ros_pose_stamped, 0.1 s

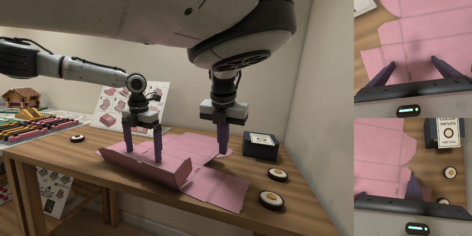R 709 -235 71, 31 0 -95, 1 -100 1, 0. L 615 31 16, 11 0 -99, 1 -100 0, 128. Base. Camera 181 -378 301, 83 51 -24, 53 -84 4
right_pose: {position: {x: 0.7089, y: -0.2346, z: 0.0712}, orientation: {x: 0.987, y: 0.006, z: 0.159, w: 0.003}}
right_gripper: {position: 0.0000}
left_pose: {position: {x: 0.6154, y: 0.0305, z: 0.0159}, orientation: {x: 0.998, y: 0.007, z: 0.057, w: 0.000}}
left_gripper: {position: 0.1278}
base: {forward: 0.0000, left: 0.0000, turn_left: 0.000}

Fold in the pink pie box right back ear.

right_pose: {position: {x: 0.7105, y: -0.2070, z: 0.0763}, orientation: {x: 0.988, y: 0.008, z: 0.157, w: -0.003}}
left_pose: {position: {x: 0.6136, y: 0.0312, z: -0.0002}, orientation: {x: 0.999, y: 0.002, z: 0.052, w: 0.000}}
left_gripper: {position: 0.1280}
base: {forward: 0.0001, left: 0.0001, turn_left: 0.000}
